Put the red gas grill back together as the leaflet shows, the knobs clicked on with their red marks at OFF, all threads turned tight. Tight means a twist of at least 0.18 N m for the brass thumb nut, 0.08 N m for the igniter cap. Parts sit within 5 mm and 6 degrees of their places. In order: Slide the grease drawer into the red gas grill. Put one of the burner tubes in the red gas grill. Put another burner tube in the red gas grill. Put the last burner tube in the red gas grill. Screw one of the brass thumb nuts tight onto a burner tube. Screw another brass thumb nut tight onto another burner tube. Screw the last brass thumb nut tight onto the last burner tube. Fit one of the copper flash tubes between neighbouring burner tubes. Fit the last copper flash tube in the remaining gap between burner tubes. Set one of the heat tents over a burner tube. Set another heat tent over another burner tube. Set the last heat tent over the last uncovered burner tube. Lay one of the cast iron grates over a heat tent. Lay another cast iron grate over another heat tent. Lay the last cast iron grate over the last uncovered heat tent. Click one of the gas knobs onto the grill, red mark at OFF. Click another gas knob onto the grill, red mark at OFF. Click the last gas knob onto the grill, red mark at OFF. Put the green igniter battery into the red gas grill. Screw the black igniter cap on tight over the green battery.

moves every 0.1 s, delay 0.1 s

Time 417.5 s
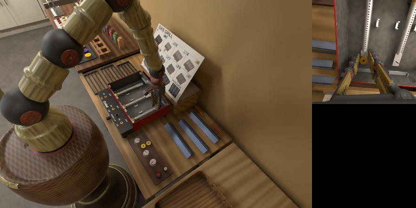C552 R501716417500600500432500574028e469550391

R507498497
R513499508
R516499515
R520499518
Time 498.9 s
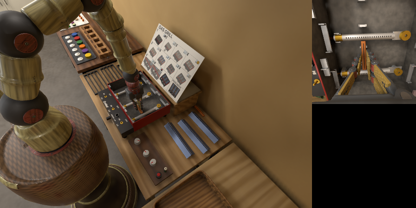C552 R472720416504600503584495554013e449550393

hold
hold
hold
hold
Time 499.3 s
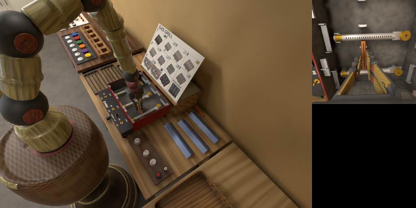C552 R472720416504600502584495554013e449550393

hold
hold
hold
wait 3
R499487498
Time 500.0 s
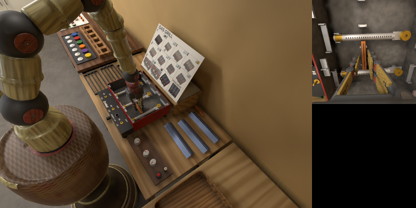C552 R472720416504600502584495554023e449550393

R499474497500499500500
R498455494500493499500
R497445486499485500500
R499440473499475500500
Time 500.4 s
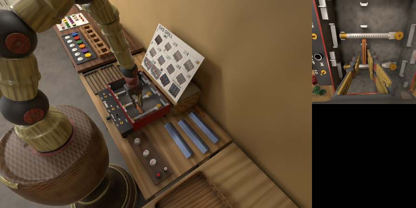C552 R472709415505600503581494559023e445543389

R502443460498468500497
R510451450497463500500
R520459449496460499500
R532468456496460499500
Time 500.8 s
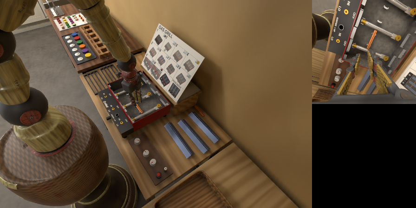C552 R474687400504600503548495588023e437525371

R543475468497460498500
R554481482497458498500
R561485494497456497500
R564489503497454497500
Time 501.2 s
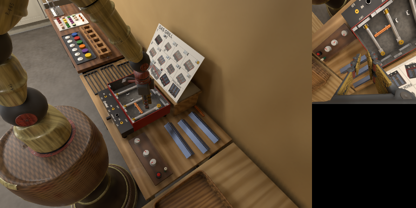C552 R492678389505600503493497600020e438520360

R565491508498454496500
R563494510499454496500
R563495511500454496500
R562499513500454496500
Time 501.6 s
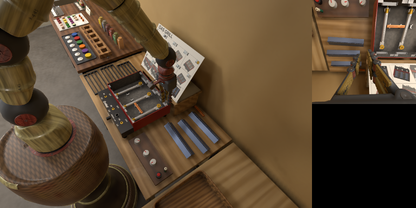C552 R517676393506600506435499576020e450525360

R563501515501454496500
R562506517501455496500
R563510518502457497500
R561518519502458497500
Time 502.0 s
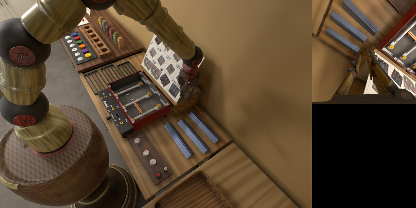C552 R543677400504599511403502524020e465536363

R559525520503460497500
R553535521503463497500
R546545522503467498500
R533557521502477498500
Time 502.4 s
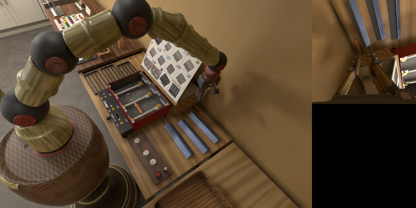C552 R566689408498599515404503471020e483557367

R520564518501487498500
R507562514
R500554510
R497540507
